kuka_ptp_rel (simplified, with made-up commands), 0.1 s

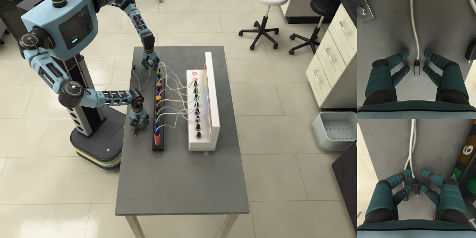R joints 69 20 -105 72 74 -64 24, 489 -99 16, 2 -3 -100, 82 57 0, 17, tips 18 -17 131, 19 17 131, -19 17 131, -19 -17 131. L joints -18 55 -18 120 39 -81 54, 295 313 16, -1 4 -100, -95 -33 0, 27, tips 19 22 131, 19 -22 131, -19 -22 131, -19 22 131. Torso joints 794. Base. Camera 1104 -764 1306, -28 50 -82, 87 49 0

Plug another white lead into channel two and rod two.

R: GRIP(16.0)
R: SET_thumb({thumb_x 0.0, thumb_y 2.0, thumb_z 0.0})
R: SET_index({index_x 0.0, index_y -2.6, index_z -0.2})
R: SET_middle({middle_x 0.0, middle_y -2.9, middle_z 0.0})
R: SET_ring({ring_x 0.0, ring_y 2.9, ring_z 0.0})
L: GRIP(25.9)
L: SET_thumb({thumb_x -0.1, thumb_y -2.7, thumb_z -0.1})
L: SET_index({index_x 0.0, index_y 2.5, index_z -0.1})
L: SET_middle({middle_x 0.0, middle_y 2.5, middle_z 0.0})
L: SET_ring({ring_x 0.0, ring_y -3.0, ring_z -0.6})
